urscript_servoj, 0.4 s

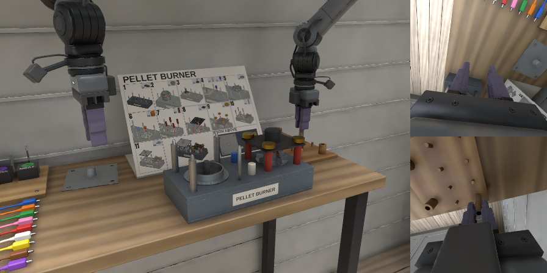R joints 73 48 -122 79 -45 -4 37, 445 -385 70, 0 -1 -100, 100 -8 0, 15. L joints 81 63 -122 132 -61 -29 70, 258 279 187, 0 0 -100, 99 12 0, 36. Torso joints 662. Base. Camera -367 312 373, 88 -37 -31, -40 -92 -3
servoj([1.2816, 0.8408, -2.1240, 1.3871, -0.7867, -0.0674, 0.6537]) # right
rq_move(214) # right
servoj([1.4105, 1.0920, -2.1259, 2.3054, -1.0606, -0.5043, 1.2214]) # left
rq_move(157) # left
set_torso([0.662])
set_base([0.000, 0.000, 0.0000])

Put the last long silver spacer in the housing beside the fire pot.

servoj([1.3413, 0.8774, -2.1341, 1.4661, -0.8248, -0.0799, 0.6793]) # right
rq_move(233) # right
servoj([1.4042, 1.0589, -2.1085, 2.2222, -1.0409, -0.4617, 1.1798]) # left
rq_move(149) # left
